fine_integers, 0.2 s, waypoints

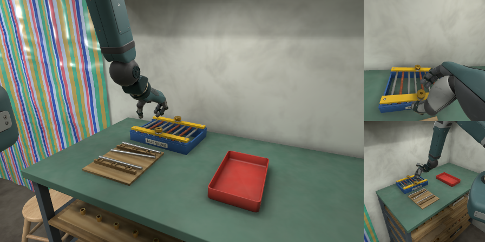R 616 -150 137, 40 31 -86, 60 -80 -1, 44, tips 15 17 124, 23 76 125, 6 77 125. Base. Camera -112 -331 393, 93 8 -36, 9 -100 0
61592,-14982,13677,-27230,-9134,-7425,4419,1526,1733,12427,2337,7642,12523,605,7662,12537,0,0,0

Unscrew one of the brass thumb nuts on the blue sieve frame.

61858,-18896,11901,-27542,-7754,-8040,4490,1524,1647,12448,2369,7717,12556,604,7656,12541,-7,0,-1
